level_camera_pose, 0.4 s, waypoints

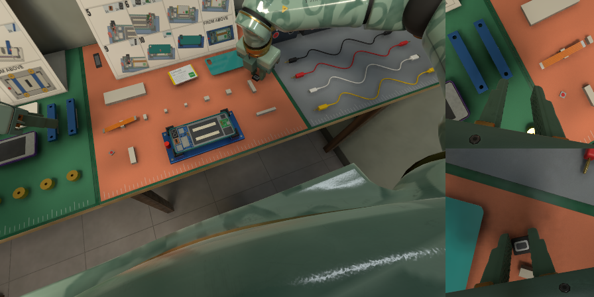R 111 464 468, 19 96 22, 77 0 -64, 22. L -392 366 231, 14 91 40, 94 0 -33, 30. Base. Camera 480, 0 91 41, 100 0 0
R528616367519596522577500436022 L402591308514591540594500467030 B500500500

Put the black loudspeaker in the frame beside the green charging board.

R528612366519596522577500436018
